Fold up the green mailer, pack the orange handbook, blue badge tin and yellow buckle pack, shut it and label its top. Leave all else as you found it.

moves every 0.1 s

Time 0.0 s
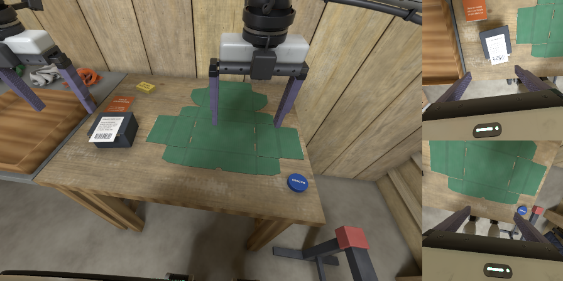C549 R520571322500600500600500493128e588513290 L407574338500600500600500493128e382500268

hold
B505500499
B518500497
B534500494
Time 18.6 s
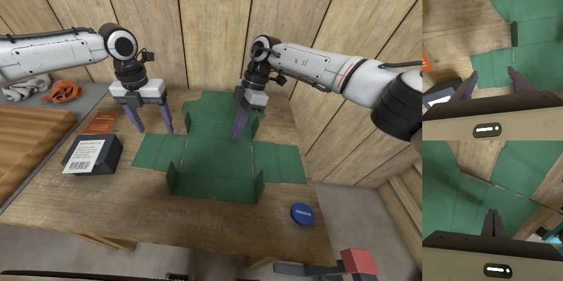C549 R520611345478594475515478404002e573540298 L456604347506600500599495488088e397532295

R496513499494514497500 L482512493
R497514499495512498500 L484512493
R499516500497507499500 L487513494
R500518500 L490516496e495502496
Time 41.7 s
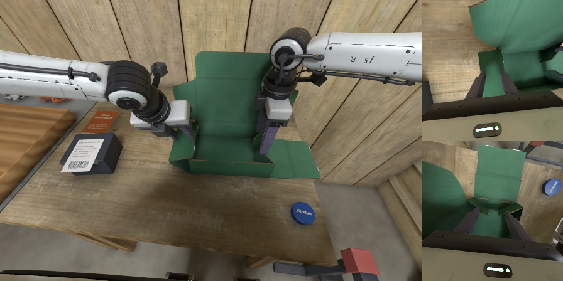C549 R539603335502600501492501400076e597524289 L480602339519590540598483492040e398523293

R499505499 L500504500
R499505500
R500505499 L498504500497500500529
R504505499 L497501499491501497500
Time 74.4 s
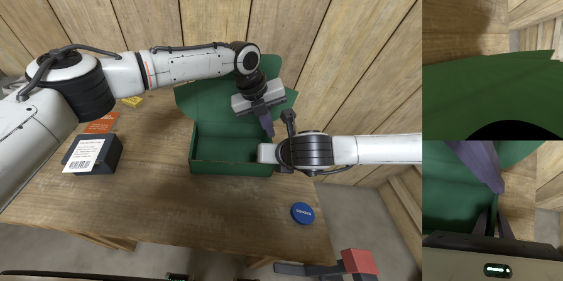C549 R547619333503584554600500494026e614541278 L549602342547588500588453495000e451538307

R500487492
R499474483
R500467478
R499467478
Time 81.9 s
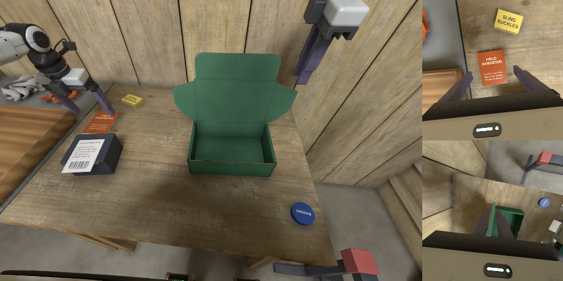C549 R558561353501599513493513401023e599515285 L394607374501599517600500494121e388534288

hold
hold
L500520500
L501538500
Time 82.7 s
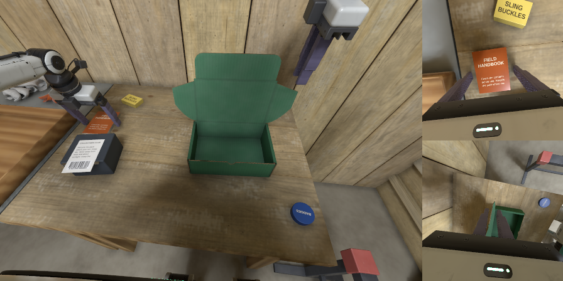C549 R558561353501599513493513401023e599515285 L394621374501599517600500494121e389539289

hold
L500500500500500500471
hold
hold
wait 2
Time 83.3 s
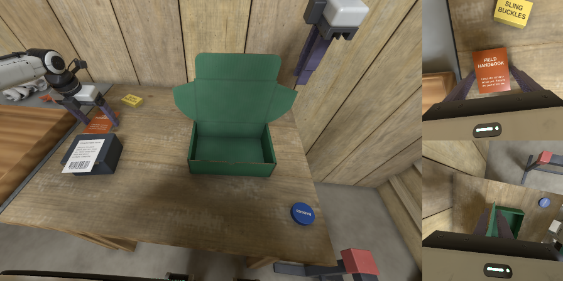C549 R558561353501599513493513401023e599515285 L394621374501599517600500494096e389539289

hold
hold
hold
L500478500
L503456498
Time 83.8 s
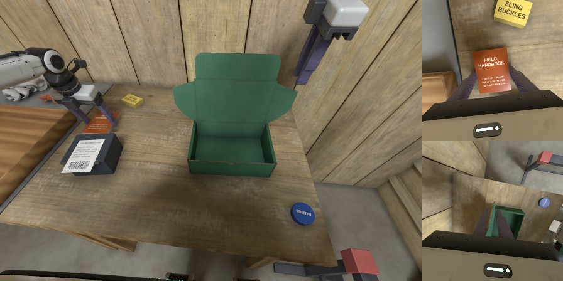C549 R558561353501599512493513401023e599515285 L394618374501599517600500494094e389538288

L512450491
L521460482
L529473475500500500500e485484483
L536483469e486487483
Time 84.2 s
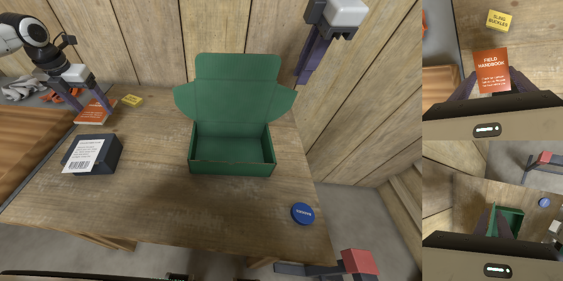C549 R558561353501599512493512401023e599515285 L402600367500598517600501494094e383530282

L539488467
L540490467
L541491468
L542492470
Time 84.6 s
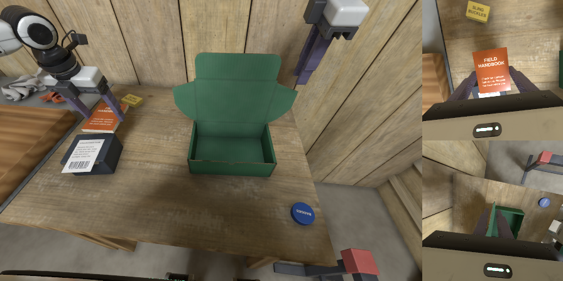C549 R558561353501599512493512401023e599515285 L419595353500598518600501494094e379527277

L545494474e505493505
L548496479e511492512
L550498485e517492518
L551501489e522493522
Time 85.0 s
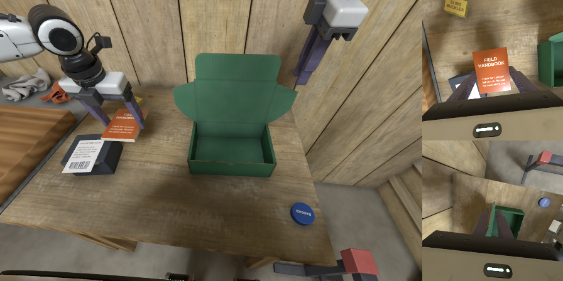C549 R558561353501599513493513401023e599515285 L439594343500598517600501494094e383524282

L552502493e527494525
L552503495e531495526
L552503497e535496526
L552502497e536497524
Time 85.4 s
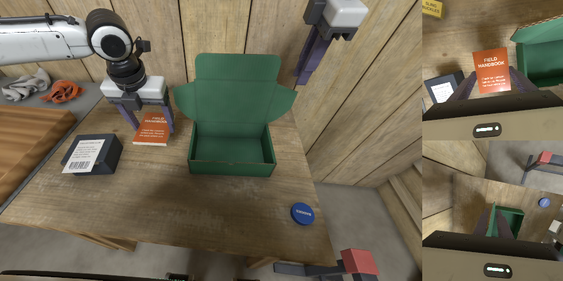C549 R558561353501599513493513401023e599515285 L459595341500599517600501494094e396522293

L552502497e538497522
L552502497
L551503497
L551503496
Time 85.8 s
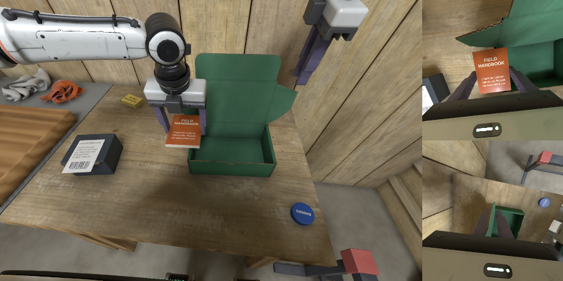C549 R558561353501599513493513401023e599515285 L484596339500599517600501494094e414521302

L552502497e545499512
L552502497e547499509
L551502497e546501506
L551503496
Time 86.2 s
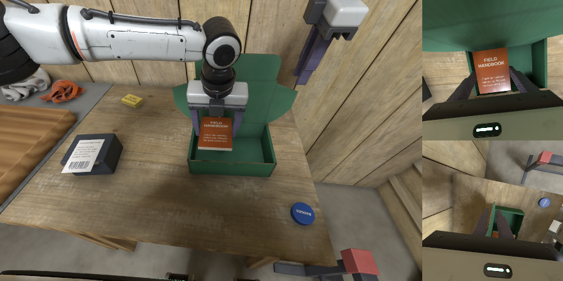C549 R558561353501599512493513401023e599515285 L507597338500599517600501494094e435521306

L552503497
L548502497
L530501498
hold
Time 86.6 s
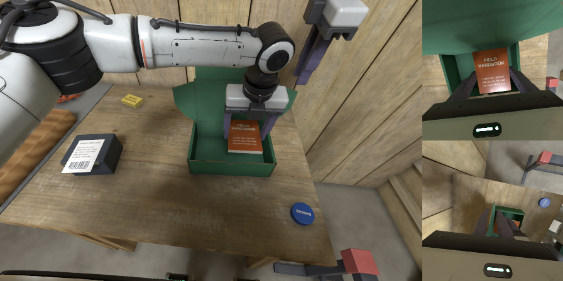C549 R558561353501599513493513401023e598515285 L526598336500599516600501494094e453524305

L500499501
hold
L500502500
L499518501
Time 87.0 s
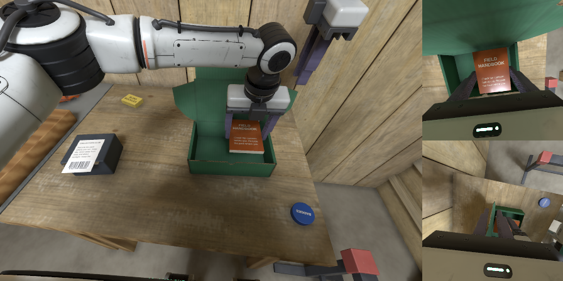C549 R558561353501599513493513401023e599515285 L526598336501599517600500494094e453524305

L497536501e500514502
L497545500
L498542500
L499530500
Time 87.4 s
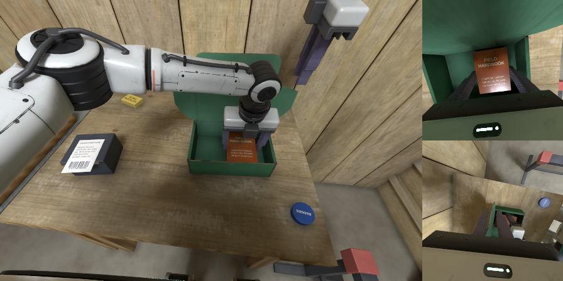C549 R558561353501599513493513401023e599515285 L525616336501599517600500494094e454532306

L499518500500499500513
L500508500
hold
hold
hold
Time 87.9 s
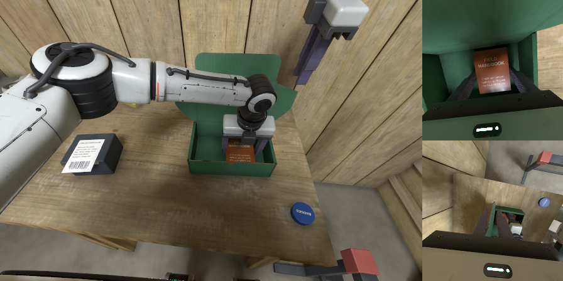C549 R558561353501599513493513401023e599515285 L525620337501599517600500495095e454535306

hold
hold
hold
hold
hold
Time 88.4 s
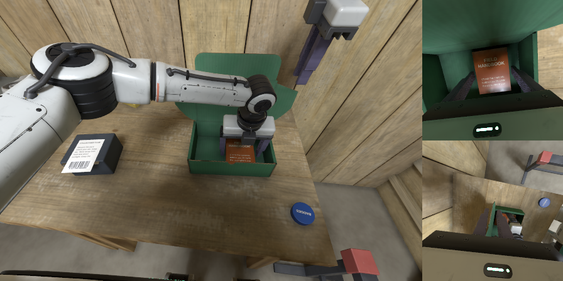C549 R558561353501599513493513401023e599515285 L525620337501599517600500495107e454535306

L500479500
L498460499500502500493
L488460496500508501500e483473500
R499501497499499500508 L476470492500515503485e475478501
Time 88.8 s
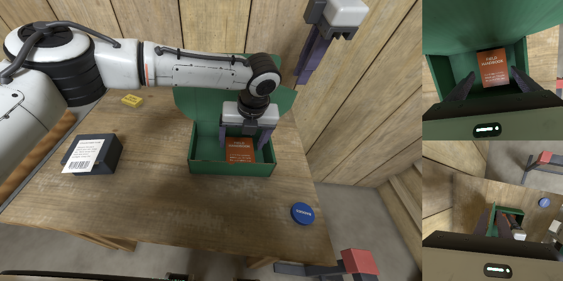C549 R558561353501599513493513401023e599515285 L523608336501599517599501489100e450528306

R496505481499498500500 L470474490499518503500e467481500
R492510463498496500515 L470474490499518503492
R490511454498496500500 L471473489499519503500
R490512453498496500522 L471473490499519504493
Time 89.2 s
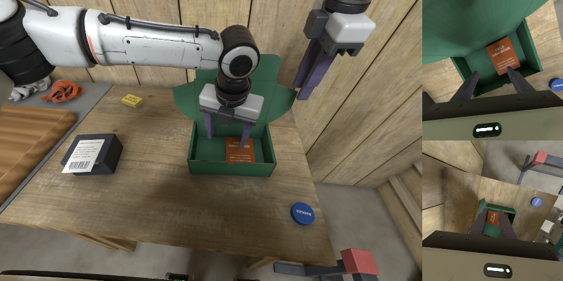C549 R555565340501599511498511401038e606517281 L510596332502599516592505462084e436520306

R491514453497495500500 L470474491499518504500
R493517454497495500508e516504487 L470474490499518503492
R496521456497495500500 L470474490499518503500
R499526458497495500507 L470474491499518504492
